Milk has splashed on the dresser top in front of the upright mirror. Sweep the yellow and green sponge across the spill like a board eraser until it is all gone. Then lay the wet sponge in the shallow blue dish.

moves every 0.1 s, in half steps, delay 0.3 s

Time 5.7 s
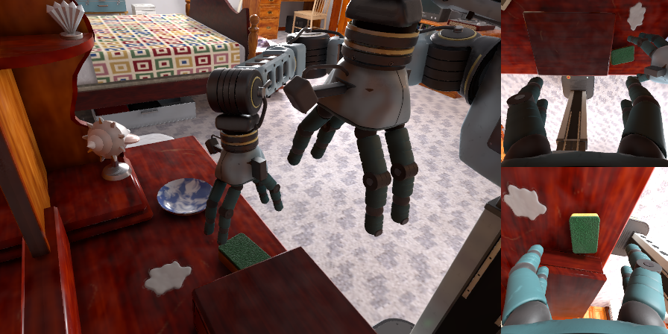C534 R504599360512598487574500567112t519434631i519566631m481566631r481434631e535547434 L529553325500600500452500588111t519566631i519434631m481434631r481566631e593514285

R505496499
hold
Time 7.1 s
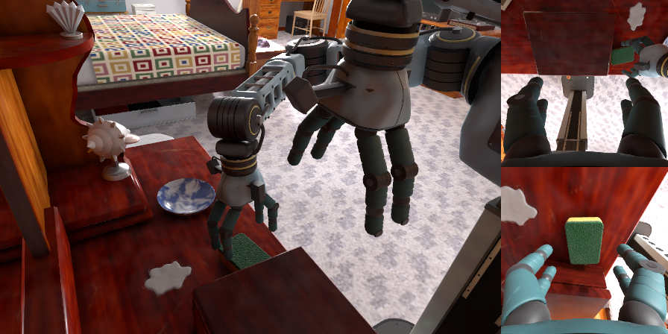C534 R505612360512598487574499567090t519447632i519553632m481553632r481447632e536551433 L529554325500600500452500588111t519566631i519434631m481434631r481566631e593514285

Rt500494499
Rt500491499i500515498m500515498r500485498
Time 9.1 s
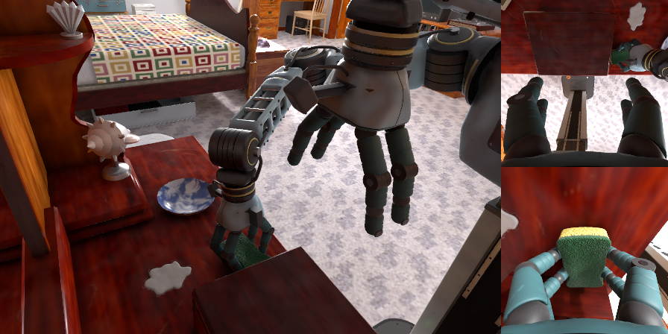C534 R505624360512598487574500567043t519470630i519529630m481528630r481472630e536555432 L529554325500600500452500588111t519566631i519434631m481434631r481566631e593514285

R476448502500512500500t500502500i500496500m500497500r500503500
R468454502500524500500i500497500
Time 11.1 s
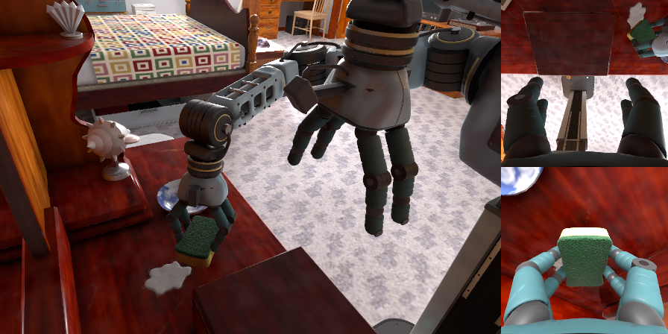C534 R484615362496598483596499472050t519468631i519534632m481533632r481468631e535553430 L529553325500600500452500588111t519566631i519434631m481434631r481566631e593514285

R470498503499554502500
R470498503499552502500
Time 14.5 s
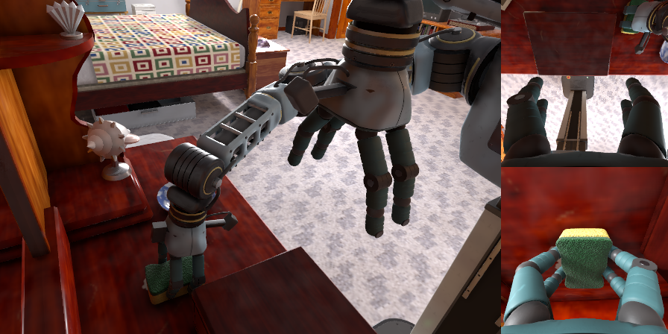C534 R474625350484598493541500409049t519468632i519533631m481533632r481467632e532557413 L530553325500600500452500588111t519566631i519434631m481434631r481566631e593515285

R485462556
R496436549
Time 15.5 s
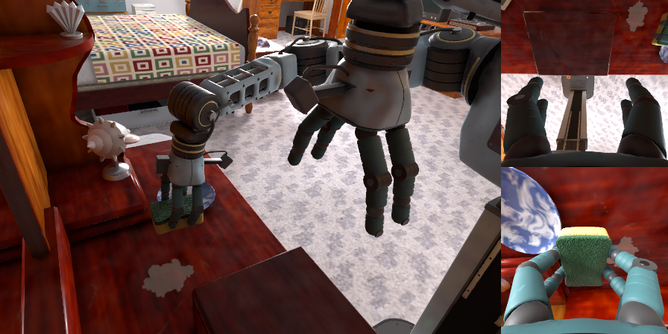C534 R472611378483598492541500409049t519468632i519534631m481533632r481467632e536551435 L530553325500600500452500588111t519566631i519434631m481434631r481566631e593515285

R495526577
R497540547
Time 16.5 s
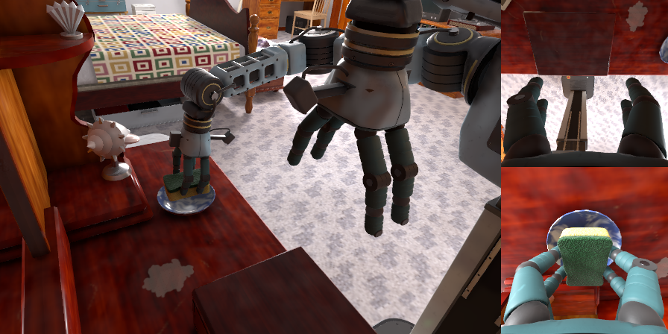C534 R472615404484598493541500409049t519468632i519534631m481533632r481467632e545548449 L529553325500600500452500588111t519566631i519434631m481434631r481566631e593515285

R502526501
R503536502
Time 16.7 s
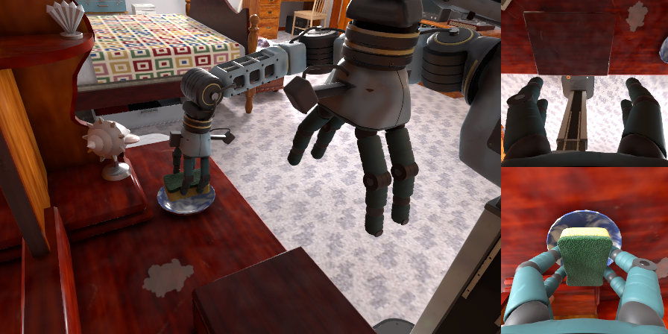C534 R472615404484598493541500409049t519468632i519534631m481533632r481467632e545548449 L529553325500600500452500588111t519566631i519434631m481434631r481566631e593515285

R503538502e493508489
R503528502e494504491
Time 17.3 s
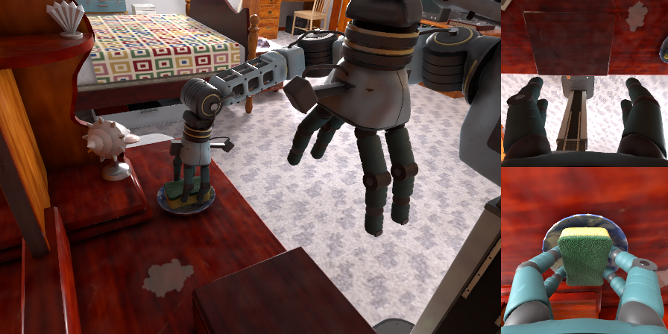C534 R471621405484598493541500409049t519468632i519534631m481533632r481467632e544550448 L529553325500600500452500588111t519566631i519434631m481434631r481566631e593514285

hold
Rm500496499
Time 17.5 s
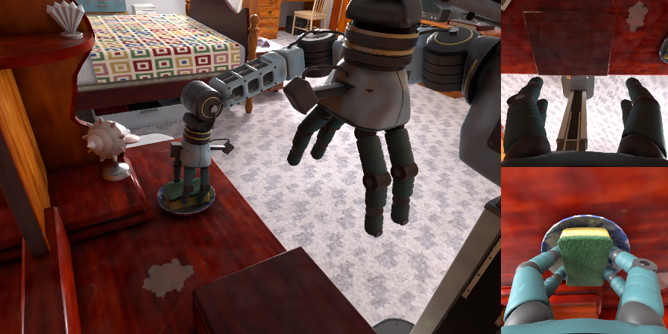C534 R471622405484598493541500409049t519468632i519534631m481533632r481467632e544550448 L529554325500600500452500588111t519566631i519434631m481434631r481566631e593514285

Rt500499500i500499500m500499500r500500499
Rt500492500i500506500m500507500r500493500
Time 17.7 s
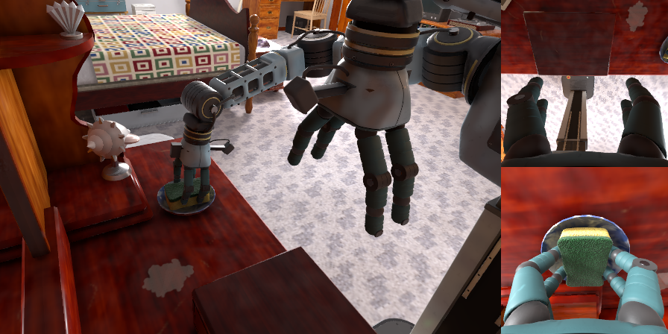C534 R471622405484598493541500409049t519468632i519534631m481533632r481467632e544550448 L529553325500600500452500588111t519566631i519434631m481434631r481566631e593514285

Rt500488500i500511500m500511500r500489500
Rt500489500i500510500m500510500r500490500
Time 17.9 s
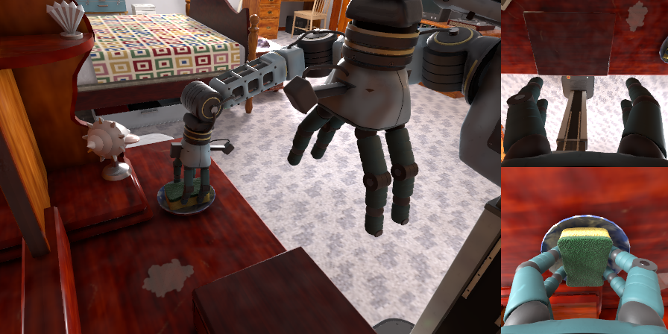C534 R471622405484598493541500409049t519468632i519534631m481533632r481467632e544550448 L529553325500600500452500588111t519566631i519434631m481434631r481566631e593514285

Rt500493499m500507499
Rt500497499m500503499
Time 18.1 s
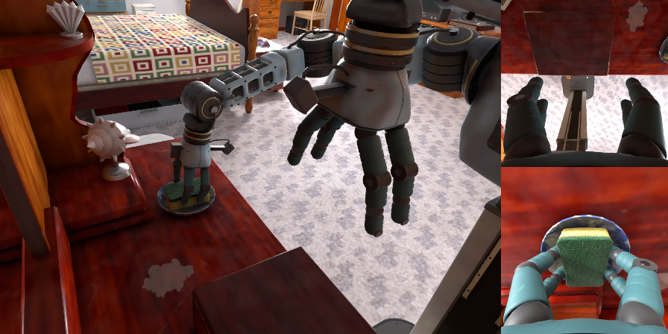C534 R471622405484598493541500409055t519465632i519536631m481536632r481464631e544550448 L529554325500600500452500588111t519566631i519434631m481434631r481566631e593514285

Ri500501500
R503492499
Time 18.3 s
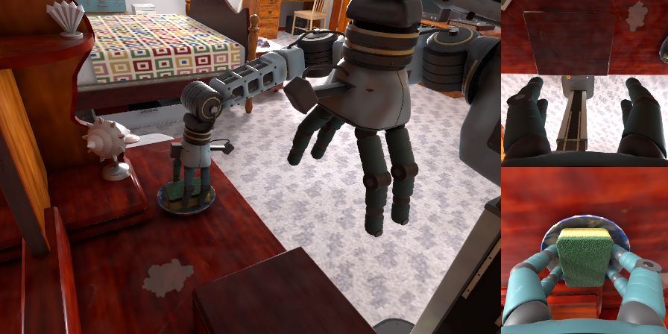C534 R471622405484598493541500409072t519456632i519543631m481543632r481457632e544550448 L529554325500600500452500588111t519566631i519434631m481434631r481566631e593514285

R503470499
R504444500
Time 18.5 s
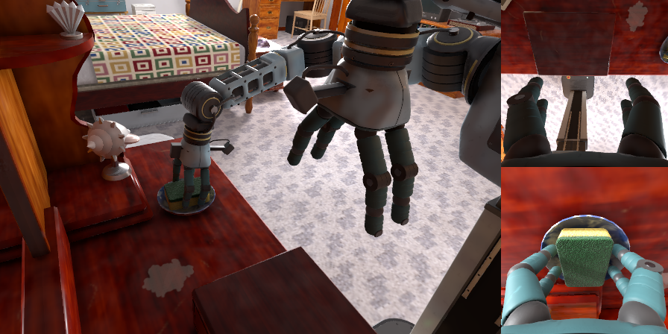C534 R471622405484598493541500409074t519455631i519545631m481545631r481455631e544550448 L529554325500600500452500588111t519566631i519434631m481434631r481566631e593514285

R512416503
R523398509
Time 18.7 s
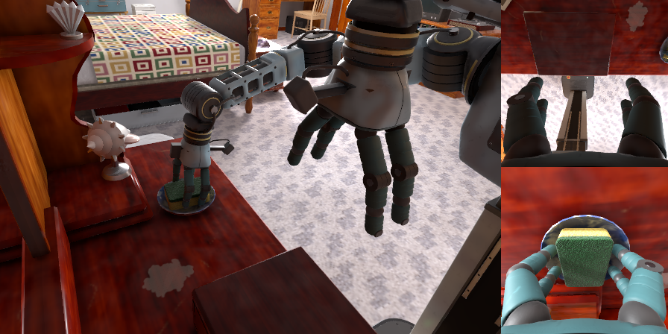C534 R471621405484598493541500409075t519455631i519545631m481545631r481455631e544549448 L529554325500600500452500588111t519566631i519434631m481434631r481566631e593514285

R547394519
R568400530
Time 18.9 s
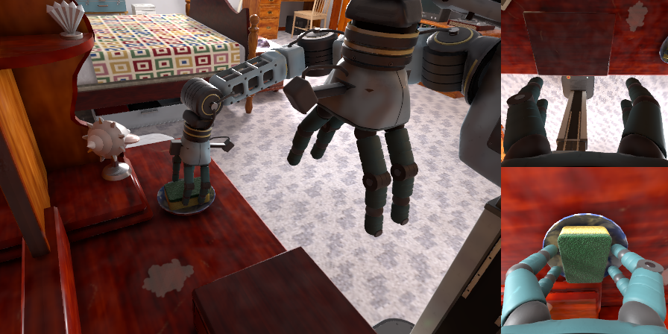C534 R471619405484598493541500409075t519455631i519545631m481545631r481455631e544549449 L529554325500600500452500588111t519566631i519434631m481434631r481566631e593514285

R574418533
R568436530
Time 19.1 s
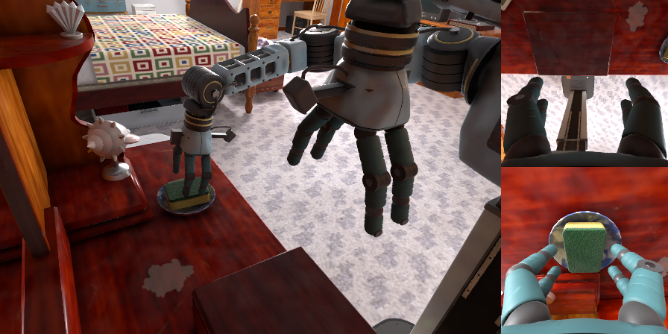C534 R472612405484598493541500409075t519454631i519545631m481545631r481455631e546547451 L529554325500600500452500588111t519566631i519434631m481434631r481566631e593514285

R547460519
R527478509
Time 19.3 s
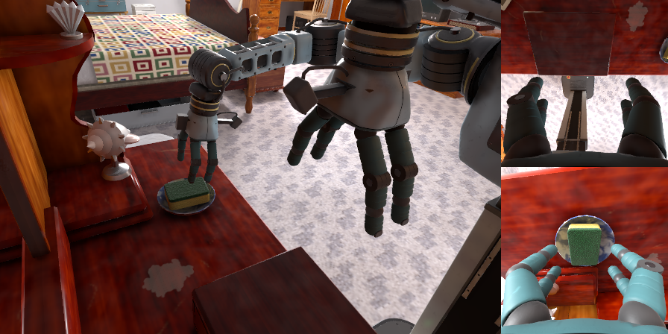C534 R478602408483598493541500409075t519454631i519545631m481545631r481455631e551542457 L529554325500600500452500588111t519566631i519434631m481434631r481566631e593514285

hold
hold
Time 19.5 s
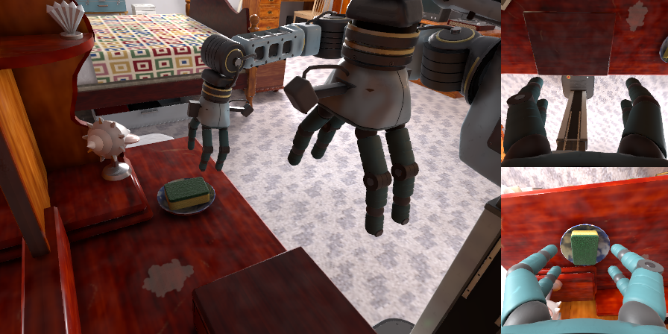C534 R483597410483598493541500409075t519454631i519545631m481545631r481455631e555541460 L530553325500600500452500588111t519566631i519434631m481434631r481566631e593514285

hold
hold
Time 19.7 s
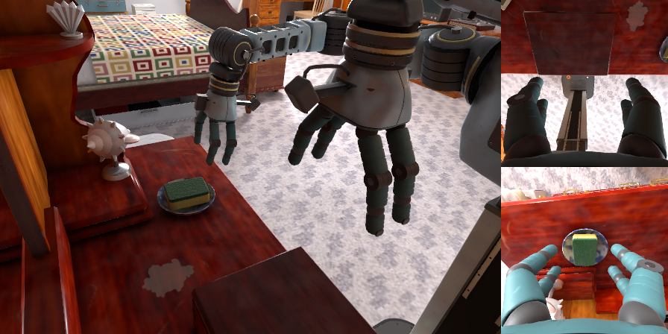C534 R485596411483598493541500409075t519454631i519545631m481545631r481455631e555540461 L530553325500600500452500588111t519566631i519434631m481434631r481566631e593515285

hold
hold
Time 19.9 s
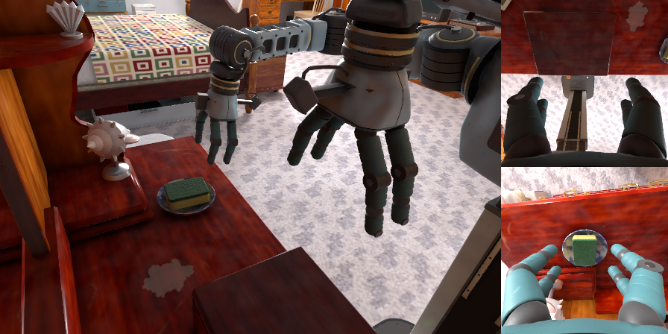C534 R485596411484598493541500409075t519454631i519545631m481545631r481455631e555540461 L529554325500600500452500588111t519566631i519434631m481434631r481566631e593515285

hold
hold
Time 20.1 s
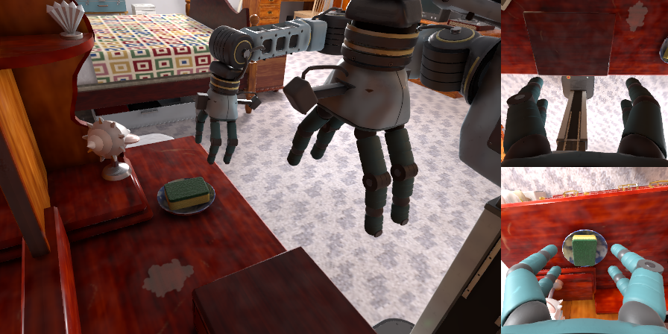C534 R485595411484598493541500409075t519454631i519545631m481545631r481455631e555540461 L529554325500600500452500588111t519566631i519434631m481434631r481566631e593514285

hold
hold
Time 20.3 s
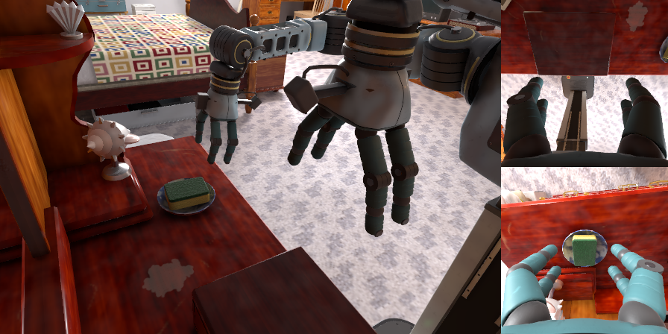C534 R485595411484598493541500409075t519454631i519545631m481545631r481455631e555540461 L529553325500600500452500588111t519566631i519434631m481434631r481566631e593514285

hold
hold
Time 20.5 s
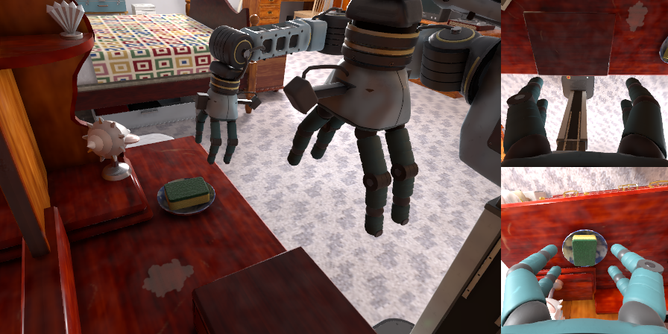C534 R485595411484598493541500409075t519454631i519545631m481545631r481455631e555540461 L529554325500600500452500588111t519566631i519434631m481434631r481566631e593514285

hold
hold
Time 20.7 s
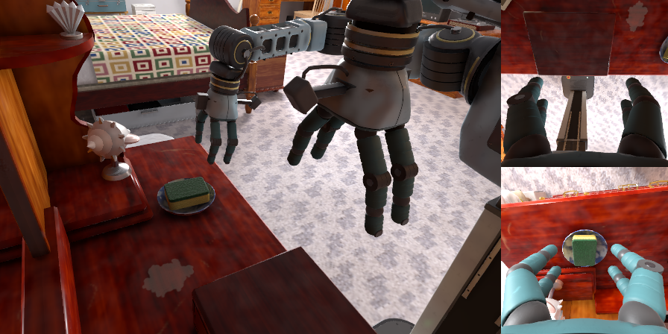C534 R485595411484598493541500409075t519454631i519545631m481545631r481455631e555540461 L529554325500600500452500588111t519566631i519434631m481434631r481566631e593514285

hold
hold
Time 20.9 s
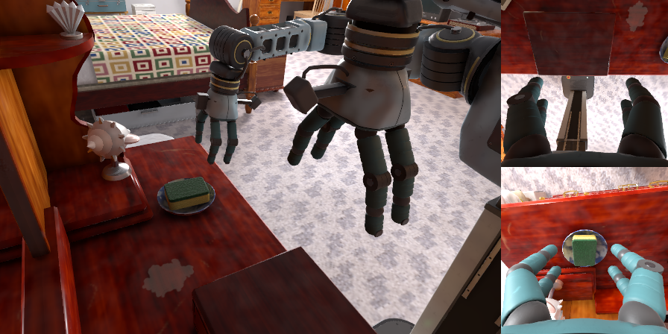C534 R485595411484598493541500409075t519454631i519545631m481545631r481455631e555540461 L529554325500600500452500588111t519566631i519434631m481434631r481566631e593514285

hold
hold
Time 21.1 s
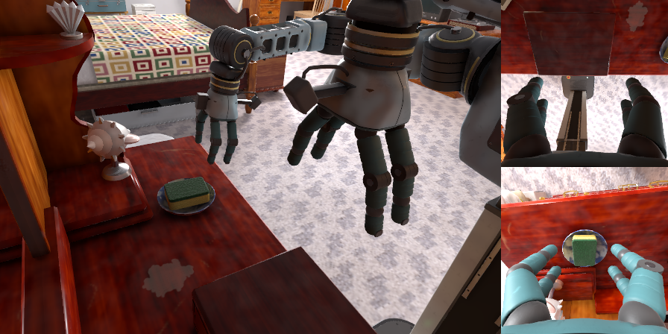C534 R485595411484598493541500409075t519454631i519545631m481545631r481455631e555540461 L529554325500600500452500588111t519566631i519434631m481434631r481566631e593514285

hold
hold
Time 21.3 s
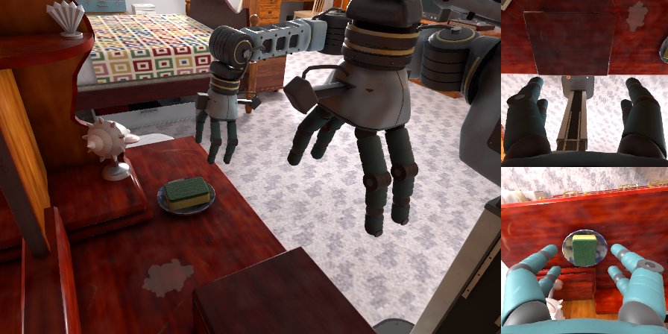C534 R485595411484598493541500409075t519454631i519545631m481545631r481455631e555540461 L529554325500600500452500588111t519566631i519434631m481434631r481566631e593514285

done
